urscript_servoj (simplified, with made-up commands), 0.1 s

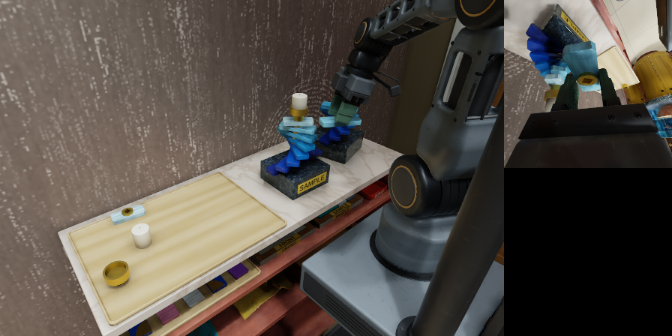R joints 30 -11 128 20 65 -98, 344 -95 252, 15 26 -95, -86 51 0, 35. Torso joints 451. Base. Camera -124 563 581, 66 -53 -53, -63 -78 -1
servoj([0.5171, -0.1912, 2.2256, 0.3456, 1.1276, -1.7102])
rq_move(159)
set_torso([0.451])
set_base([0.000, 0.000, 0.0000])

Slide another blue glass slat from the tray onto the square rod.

servoj([0.6139, -0.0579, 2.0653, 0.3403, 1.1554, -1.7364])
rq_move(255)
set_base([0.000, 0.000, -0.0004])
